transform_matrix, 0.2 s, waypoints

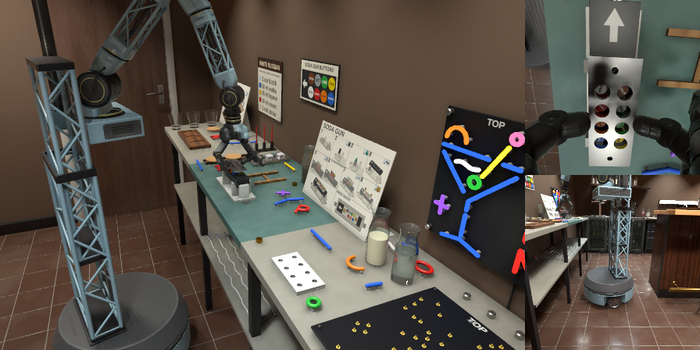R 463 -319 1013, 2 0 -100, 97 -23 2, 45, tips 0 -36 158, 30 102 174, 0 32 160, -30 107 171. Base. Camera -291 -1567 1554, 54 76 -37, 81 -58 0
matrix: 0.232 0.973 0.019 0.463 0.973 -0.232 0.003 -0.319 0.008 0.018 -1.000 1.013; gripper: 0.045; thumb: 0.000 -0.036 0.158; index: 0.030 0.102 0.174; middle: 0.000 0.032 0.160; ring: -0.030 0.107 0.171
base: 0.000 0.000 0.000

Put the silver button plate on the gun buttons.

matrix: 0.232 0.973 0.019 0.463 0.973 -0.232 0.004 -0.317 0.008 0.017 -1.000 1.010; gripper: 0.030; thumb: 0.000 -0.026 0.154; index: 0.030 0.108 0.170; middle: 0.000 0.016 0.154; ring: -0.030 0.109 0.170
